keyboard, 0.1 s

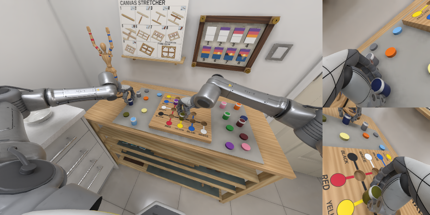R 123 461 448, -1 100 2, -38 -2 92, 27, tips 15 28 134, 26 71 136, 7 71 135, -11 46 60. L -220 481 610, 1 100 2, -38 2 -92, 35, tips 14 -24 134, 26 -74 135, 7 -76 135, -11 -43 71. Base. Camera 529, 0 67 74, 100 0 0

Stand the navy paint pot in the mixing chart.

R> f3 x15 L> x7 thumb 0 -1 0 index 0 1 0 middle 0 1 0
